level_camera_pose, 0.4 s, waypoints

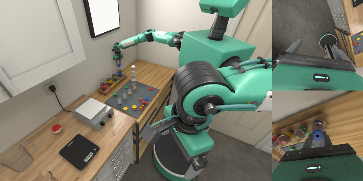R -205 738 1374, 0 100 0, 64 0 77, 38. L 102 344 170, 0 100 0, -30 0 95, 110. Base. Camera 932, -1 64 77, 100 1 0
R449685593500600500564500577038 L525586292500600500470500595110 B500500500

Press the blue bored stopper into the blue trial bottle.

R448682594500600499564500577028 L525586293500600500470500595110
